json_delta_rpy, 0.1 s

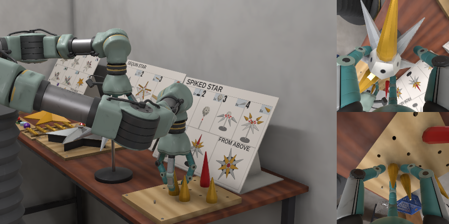R 533 -345 35, 0 1 -100, 7 -100 -1, 39, tips 0 -27 146, 24 14 147, -24 14 147. L 540 -93 159, 0 0 -100, 53 85 0, 99, tips 0 59 147, 51 -29 146, -48 -27 146. Base. Camera -465 -1342 595, 68 69 -25, 72 -70 0

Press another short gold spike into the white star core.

{"left": {"grip": 0.66, "thumb": {"thumb_x": 0.0, "thumb_y": -1.5, "thumb_z": 0.0}, "middle": {"middle_x": 1.4, "middle_y": 0.8, "middle_z": 0.0}}}
